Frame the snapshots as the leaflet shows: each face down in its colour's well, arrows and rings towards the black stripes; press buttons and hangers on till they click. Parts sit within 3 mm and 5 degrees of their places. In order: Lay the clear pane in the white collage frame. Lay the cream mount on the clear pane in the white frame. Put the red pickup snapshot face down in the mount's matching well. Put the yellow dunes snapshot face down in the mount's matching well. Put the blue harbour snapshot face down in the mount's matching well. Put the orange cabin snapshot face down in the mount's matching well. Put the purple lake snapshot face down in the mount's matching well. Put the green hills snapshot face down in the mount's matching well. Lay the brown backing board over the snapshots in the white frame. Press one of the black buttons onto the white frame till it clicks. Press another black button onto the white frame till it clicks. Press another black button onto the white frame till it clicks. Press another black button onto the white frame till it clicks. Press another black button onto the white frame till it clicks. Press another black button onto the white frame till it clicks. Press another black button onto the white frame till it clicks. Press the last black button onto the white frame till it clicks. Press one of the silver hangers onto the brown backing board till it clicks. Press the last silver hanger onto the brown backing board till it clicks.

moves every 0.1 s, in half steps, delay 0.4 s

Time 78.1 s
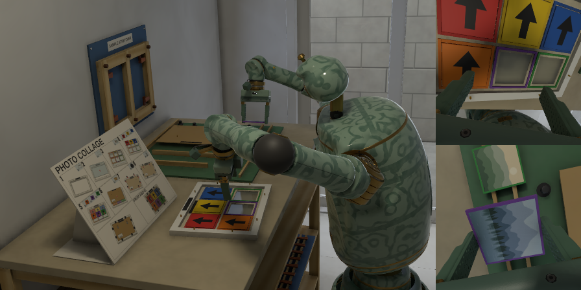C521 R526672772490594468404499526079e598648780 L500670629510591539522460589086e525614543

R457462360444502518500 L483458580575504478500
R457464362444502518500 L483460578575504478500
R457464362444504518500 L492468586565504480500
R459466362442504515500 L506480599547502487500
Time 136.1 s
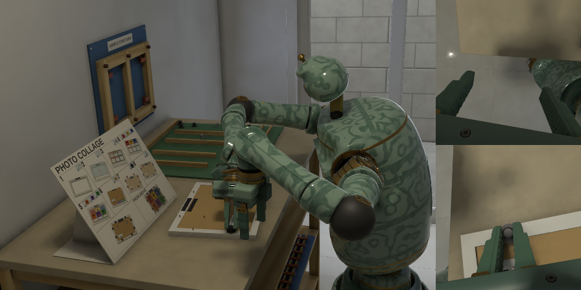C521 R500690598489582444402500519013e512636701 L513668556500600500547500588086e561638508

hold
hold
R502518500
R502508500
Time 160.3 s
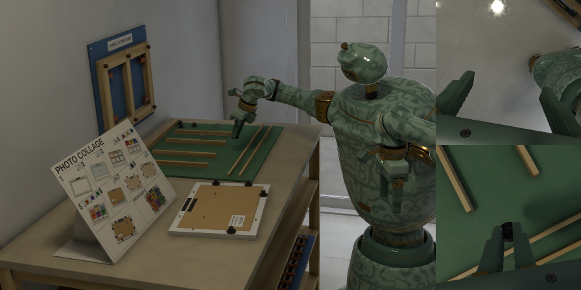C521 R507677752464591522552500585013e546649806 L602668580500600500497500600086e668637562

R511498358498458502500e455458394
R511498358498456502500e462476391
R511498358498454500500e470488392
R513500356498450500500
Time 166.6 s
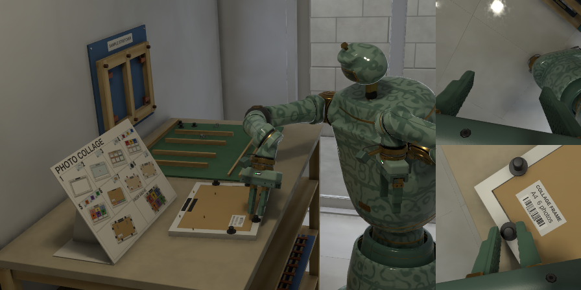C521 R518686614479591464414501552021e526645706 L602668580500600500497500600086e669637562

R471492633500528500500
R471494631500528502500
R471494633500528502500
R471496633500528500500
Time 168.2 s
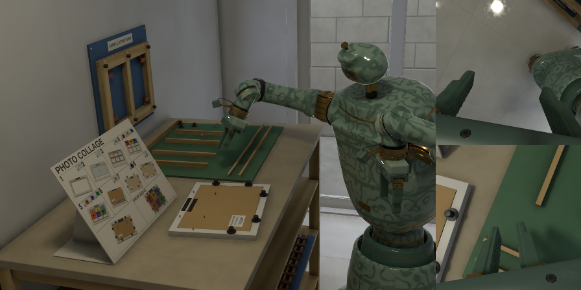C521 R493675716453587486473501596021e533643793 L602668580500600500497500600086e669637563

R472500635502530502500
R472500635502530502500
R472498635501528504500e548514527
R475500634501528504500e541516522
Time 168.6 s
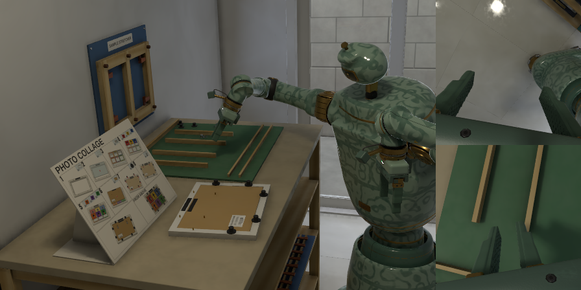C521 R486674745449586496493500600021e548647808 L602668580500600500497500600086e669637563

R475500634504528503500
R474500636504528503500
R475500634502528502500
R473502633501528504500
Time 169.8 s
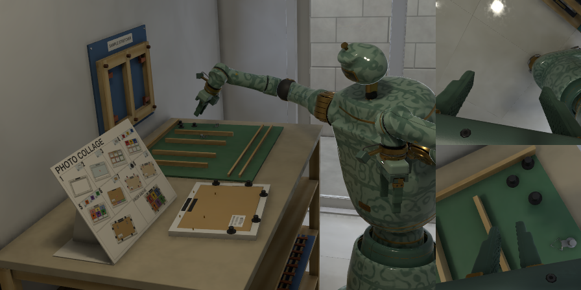C521 R468676829452583528552501585021e564651817 L602668580500600500497500600086e669637562

hold
hold
hold
R493512507
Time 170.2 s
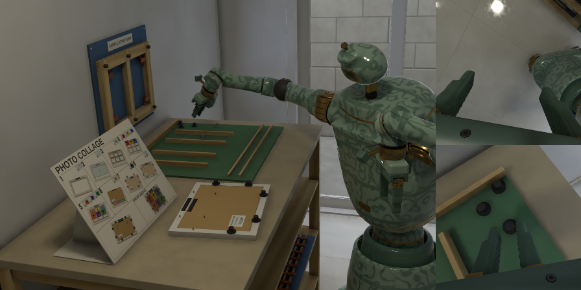C521 R466683844455582535561500579021e561651816 L602668580500600500497500600086e669637562

R486526512
R484532511
R488530508
R495524505
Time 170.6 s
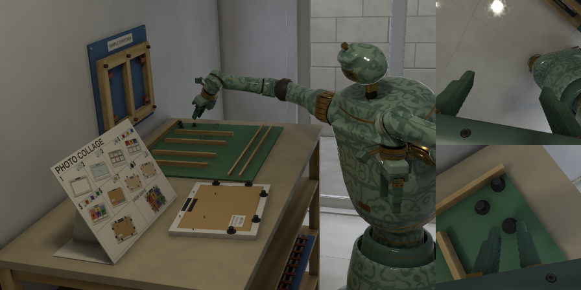C521 R465684844455582535561500579021e562651816 L602668580500600500497500600086e669637562

R500518502
R502510500
hold
hold
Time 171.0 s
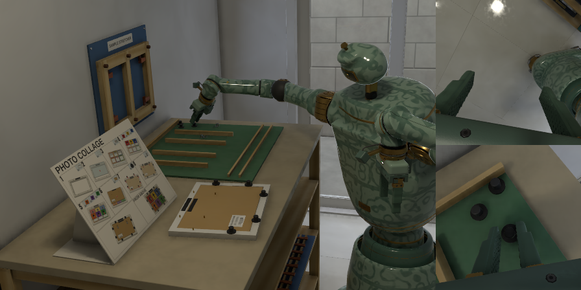C521 R462690846455582535561500579021e559651815 L602668580500600500497500600086e669637562

hold
R500500500500500500479
hold
hold
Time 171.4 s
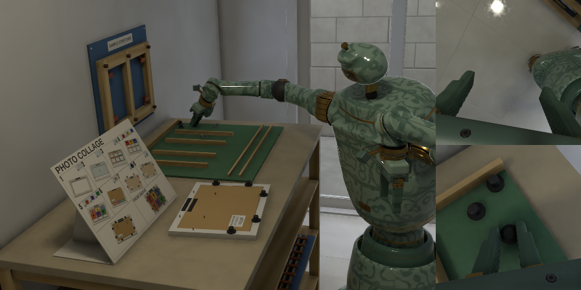C521 R462693846455582535561500579021e559651815 L602668580500600500497500600086e669637562

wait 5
R502492500
R502476500
R501454484500496500500
R502436456500492500500
R503438421500486500500
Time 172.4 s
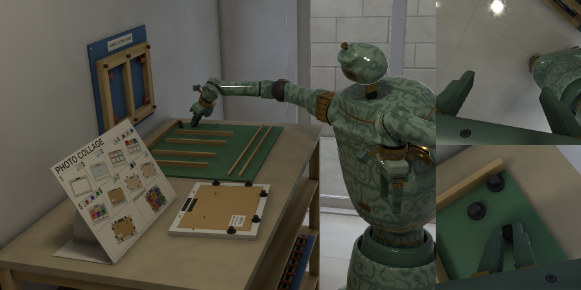C521 R462693846454582535561500579013e559651815 L602668580500600500497500600086e669637562

R504460393500478500500
R505480375500474500500
R507490367498474500500e504504503
R507492365498474500500e494504499
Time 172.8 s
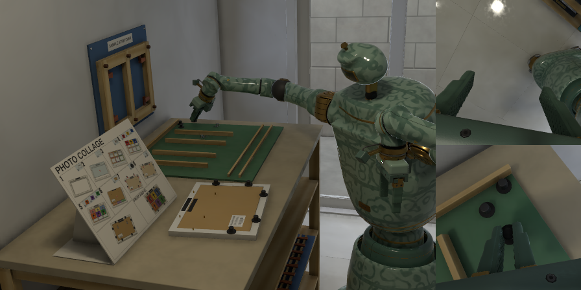C521 R462684841453582534559500581013e559651815 L602668580500600500497500600086e669637562

R505494365498472498500e487500495
R507494365498472498500e480496490
R508496363498472500500
R508498363498474500500
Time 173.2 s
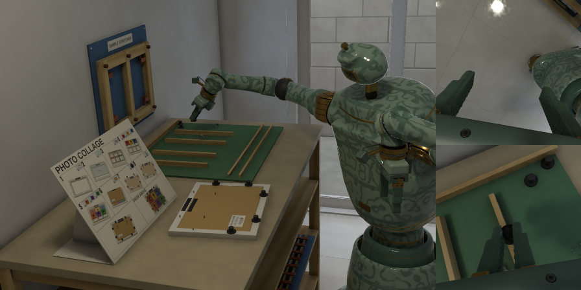C521 R464678817448582526544500590013e562651816 L602668580500600500497500600086e668637562

R508498363498474500500
R508496363498472500500
R510496363498472500500
R509498365500472500500e444484461
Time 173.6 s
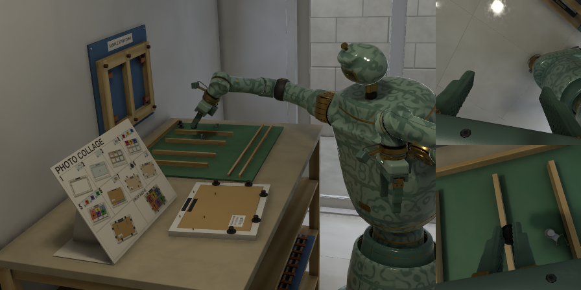C521 R466677788444582515526500597013e558650814 L602668580500600500497500600086e668637562

R509498367500474500500e445482455
R509496367498474500500e445482449
R509500365498472500500
R509500365500472500500
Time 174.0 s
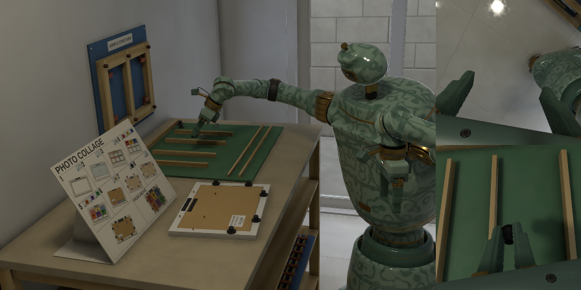C521 R468676759443582504507500600013e548649808 L602668580500600500497500600086e668637562

R511500368500474500500
R511498370498474500500
R511500368498474500500
R511504368498474500500
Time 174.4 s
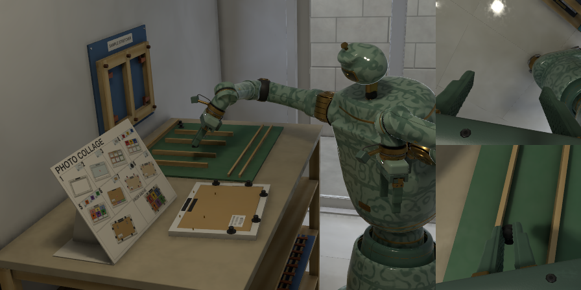C521 R469676731443582493487500599013e536645797 L602668580500600500497500600086e669637562

R511506368500472502500e464494412
R510510374500474502500
R510518384498476500500
R508528414498482500500
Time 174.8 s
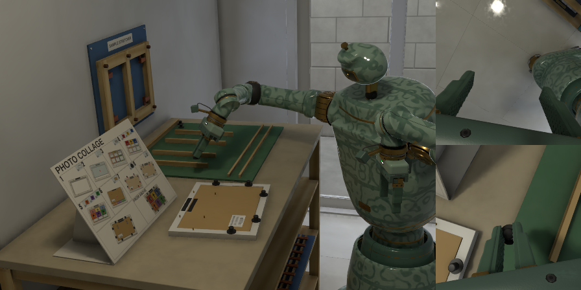C521 R472676702446582482468500595013e525643780 L602668580500600500497500600086e669637562

R504536458
R500530492
R500514502
hold
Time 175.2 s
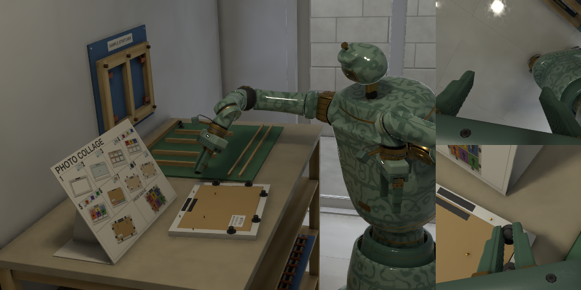C521 R474679675451582472451500587013e518643760 L602668580500600500497500600086e669637562

hold
R500498502
hold
hold
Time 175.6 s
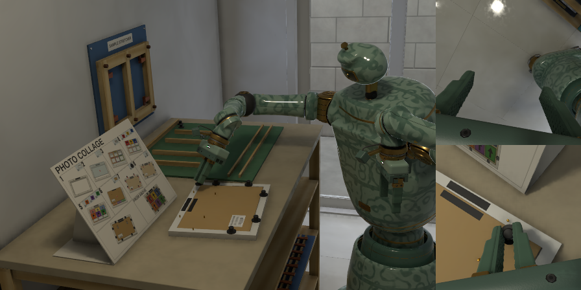C521 R475685669451582470448500585013e517647757 L602668580500600500497500600086e669637562

R499498504
hold
hold
hold
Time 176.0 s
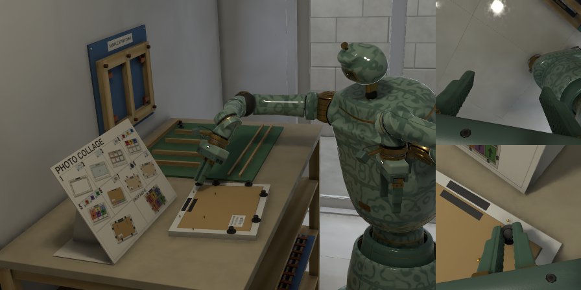C521 R475685669451582470448500585013e517647757 L602668580500600500497500600086e669637562

R488506490
R475516479
R479522482
R489522492
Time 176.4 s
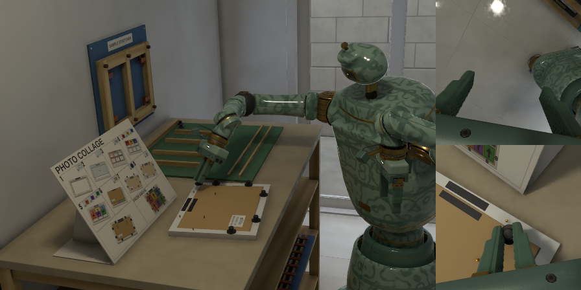C521 R474685670451582470448500585013e517647757 L602668580500600500497500600086e669637562

R496516497500500502500
R500514500
R500516500
hold
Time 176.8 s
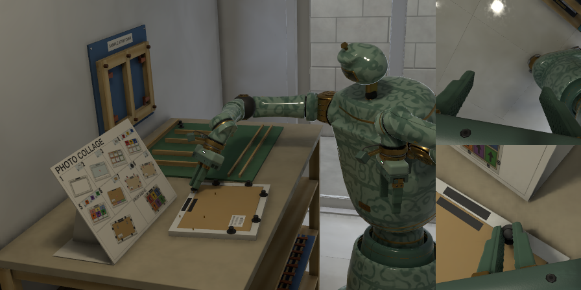C521 R470688667452582470448500585013e516648753 L602668579500600500497500600086e669637562

hold
R498510500
R498506500
R498508500
R498510500
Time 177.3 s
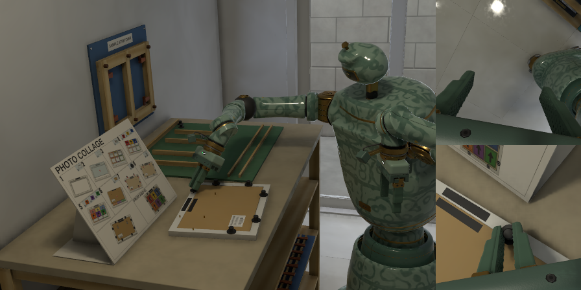C521 R470689666450581470448500585013e516649753 L602668580500600500497500600086e669637562

R500508500
R502504500
hold
hold
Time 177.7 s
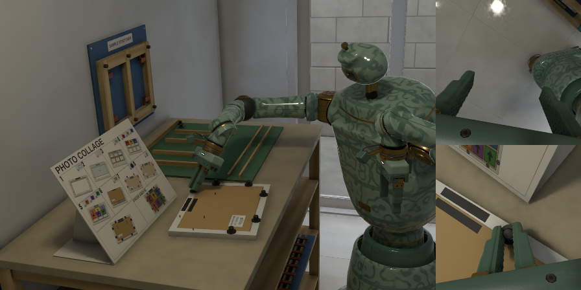C521 R470690666451582470448500585013e516649753 L602668580500600500497500600086e669637562

R502506500
hold
R502508500
hold
R500508502
R502508502
hold
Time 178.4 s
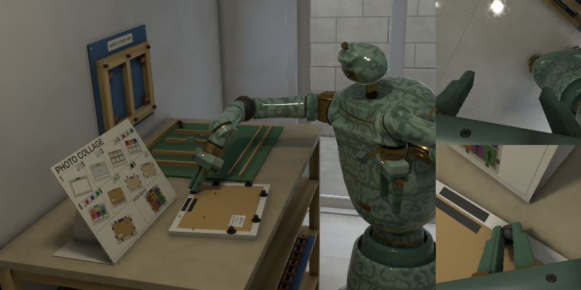C521 R470690666450581470448500585013e516650753 L602668580500600500497500600086e669637562

R502506500
R502508498
hold
R498506500
R498506498
hold
R498508500
R498508502
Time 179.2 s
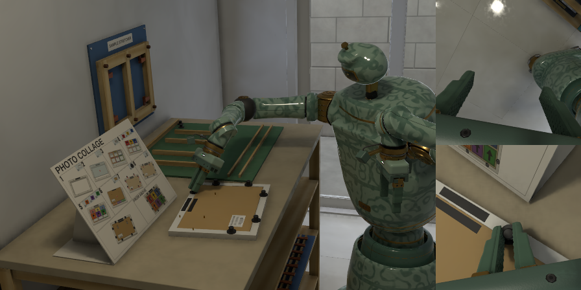C521 R470690666450581470448500585013e516650752 L602668580500600500497500600086e669637562

R497506504
hold
R499508504
R501508506
hold
R503508505
hold
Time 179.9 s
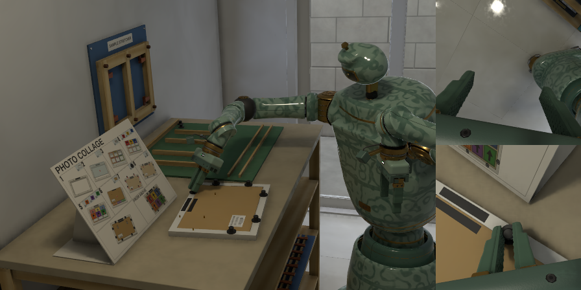C521 R470690666451582470448500585013e516650752 L602668580500600500497500600086e669637562

R506508503
R506506503
R506506501
R502508498
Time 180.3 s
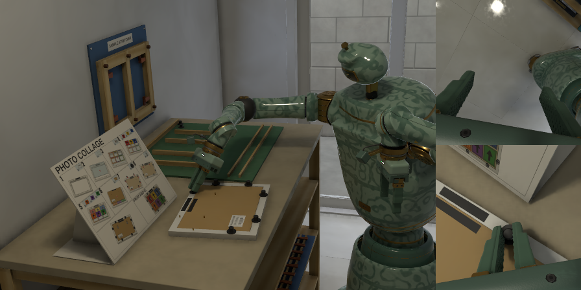C521 R470690666450581469448500585013e516650753 L602668580500600500497500600086e669637562

R503508496
R503506494
R501506494
R499508494
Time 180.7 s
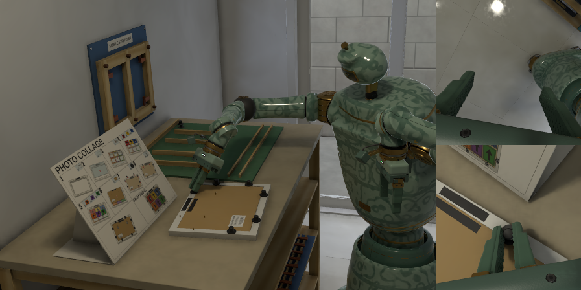C521 R470690666450581470448500585013e516650753 L602668580500600500497500600086e669637562

R497508493
hold
R496506499
R495508503
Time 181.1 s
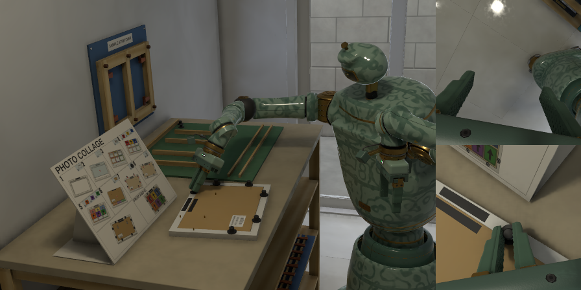C521 R470690666451582470448500585013e516650752 L602668580500600500497500600086e668637563

R495508505
R493506505
R493508507
R494508509
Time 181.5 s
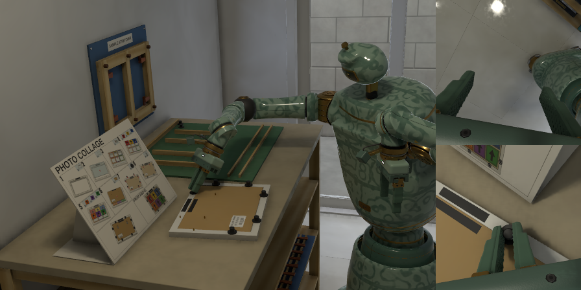C521 R470690665451582470448500585013e516650751 L602668580500600500497500600086e669637562

R498508512
hold
R501508506
R503508507
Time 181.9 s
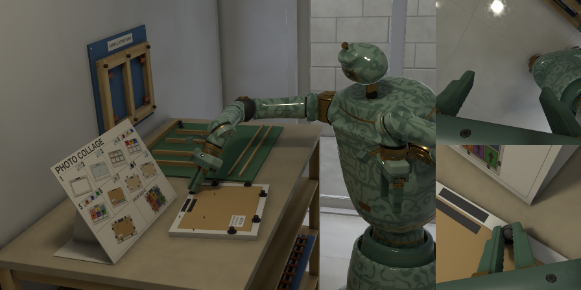C521 R469690665451582469447500585013e516650752 L602668579500600500496500600086e669637562

R505508507
R505506507
R505508507
R506506503
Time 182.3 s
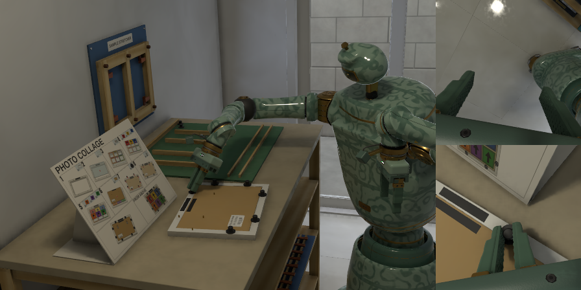C521 R469690666450581469447500585013e516650753 L602668579500600500497500600086e669637562

R506508501
R506506501
R508506500
R509508498
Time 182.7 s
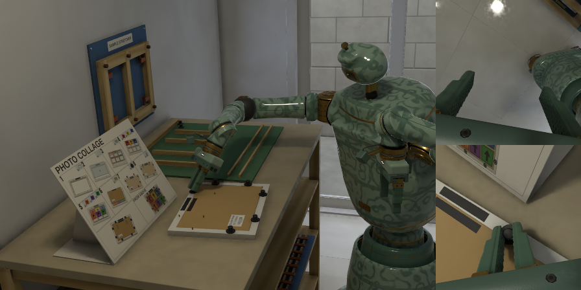C521 R469690667450581470448500585013e516650754 L602668580500600500497500600086e669637562

R507508495
R505506495
R505506495
R505508493
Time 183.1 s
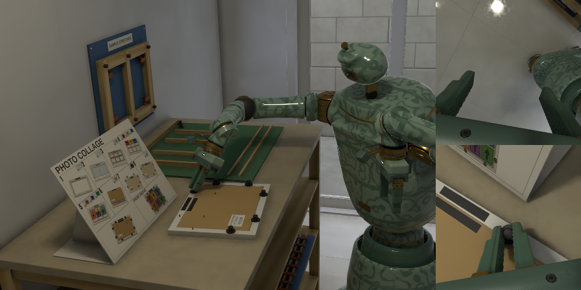C521 R470690667450581470448500585013e516650754 L602668580500600500497500600086e669637562

R503508494
R501508496
R501506496
R499508496
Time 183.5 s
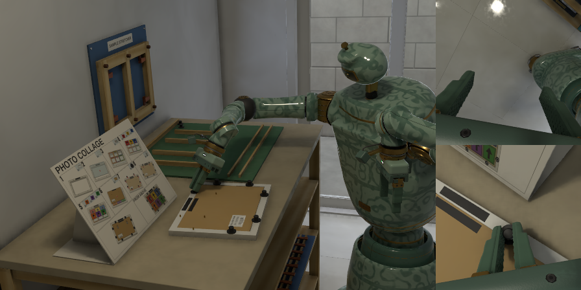C521 R471690666450582470448500585013e516650753 L602668580500600500497500600086e669637562

R497508495
hold
R497506495
R496508497
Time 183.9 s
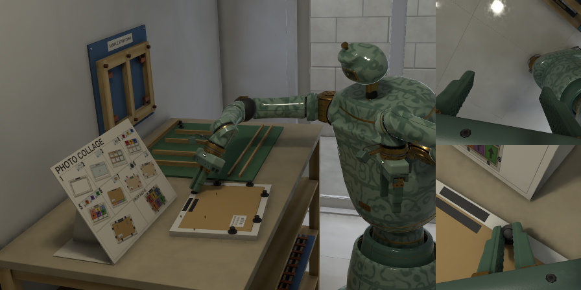C521 R471690666451582470448500585013e516650752 L602668580500600500497500600086e669637562

R494508499
hold
R496506501
R493508503
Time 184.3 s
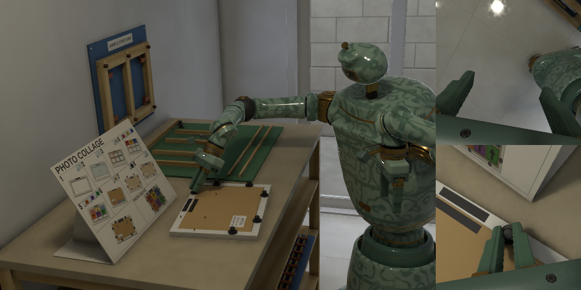C521 R470690665451582470448500585013e516650752 L602668580500600500497500600086e669637562

hold
R493506505
R493508507
hold
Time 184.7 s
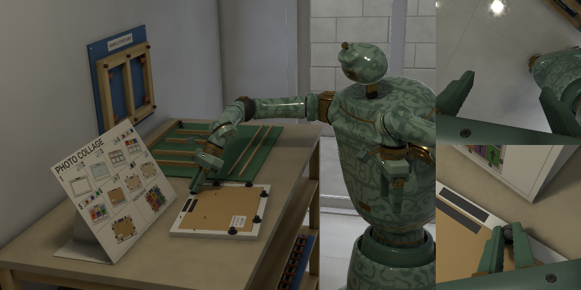C521 R470690665451582470448500585013e516650751 L602668580500600500497500600086e669637562

R497508507
hold
R496506509
R496508509
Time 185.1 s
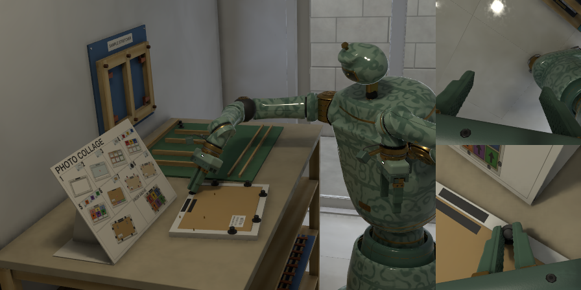C521 R469690665451582469447500585013e516650752 L602668580500600500497500600086e669637562

R499508508
hold
R501506506
R503506507
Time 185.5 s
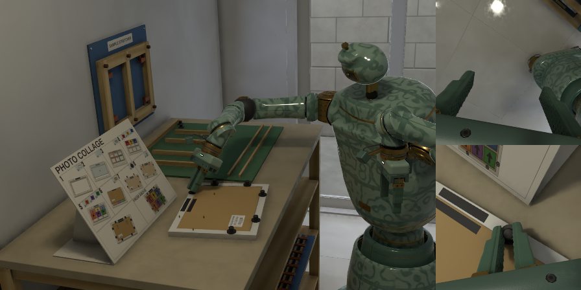C521 R469690666451582470448500585013e516650752 L602668580500600500497500600086e669637562

R503508507
R503508507
R505506505
R505508505
R505506505
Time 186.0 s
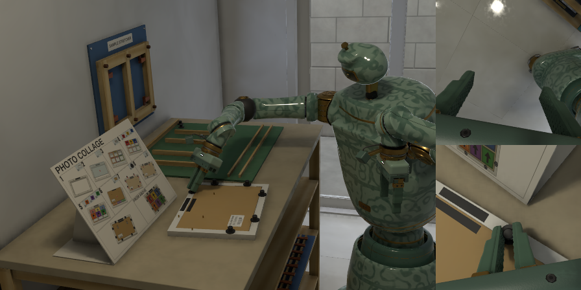C521 R469690667451581469448500585013e516650753 L602668580500600500497500600086e669637562

R505508505
R506506503
R506508501
R506508499
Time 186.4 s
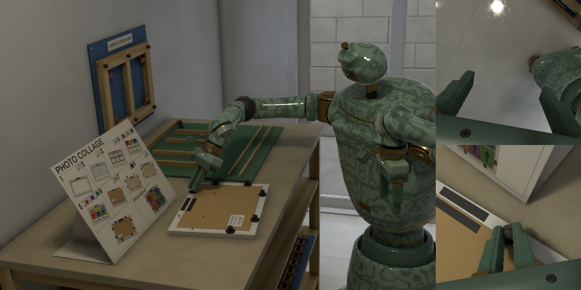C521 R469690667450581470448500585013e516650753 L602668580500600500497500600086e669637562

R508506500
R509506498
R507508497
R505508495
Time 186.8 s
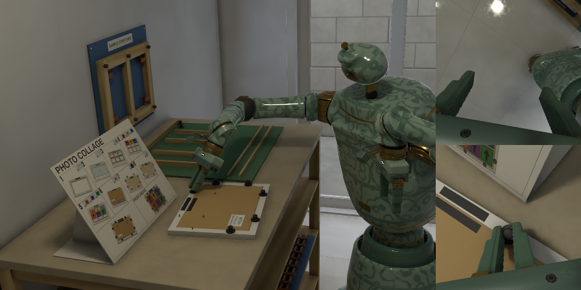C521 R470690667450581470448500585013e516650754 L602668580500600500497500600086e669637562

R505506495
R505506495
R505508495
R503508494
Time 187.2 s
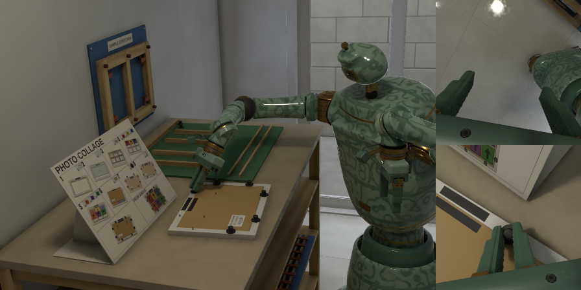C521 R470690667450581470448500585013e516650753 L602668580500600500497500600086e669637562

hold
R501506494
hold
R499508496
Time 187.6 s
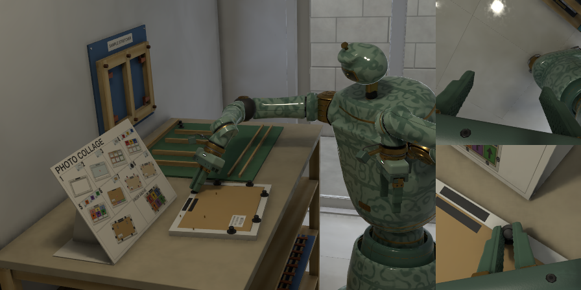C521 R471690666450581470448500585013e516650753 L602668580500600500497500600086e669637562

R499508496
R496508497
hold
R496506499
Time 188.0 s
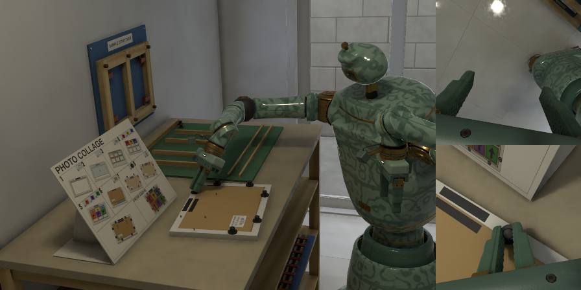C521 R471690666451582470448500585013e516650752 L602668580500600500497500600086e669637562

R494508499
R492508500
R495508503
R495506505
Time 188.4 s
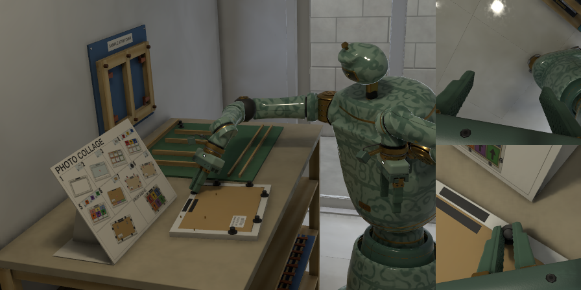C521 R470690665451582470448500585013e516650752 L602668580500600500497500600086e669637562

R493508507
R492508509
hold
R497506507
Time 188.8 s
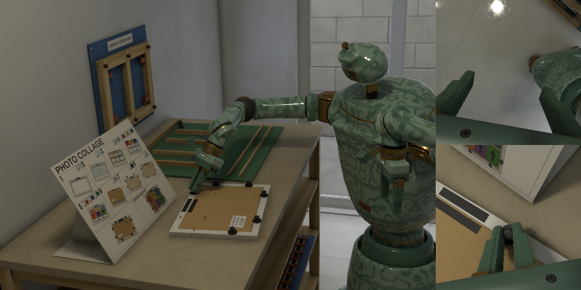C521 R470690665451582470447500585013e516650751 L602668580500600500497500600086e669637562

R498506510
R500508508
R503508507
R506506503
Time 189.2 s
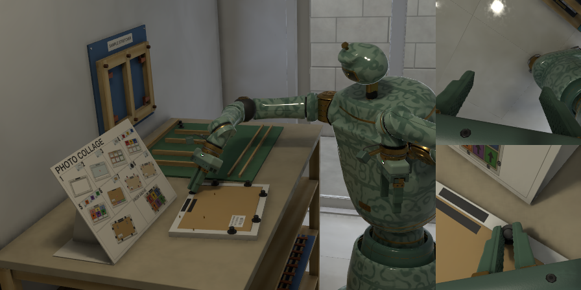C521 R469690665451582469447500585013e516650752 L602668580500600500497500600086e669637562

R506506501
R506508499500504498500
hold
R507506497500498498500
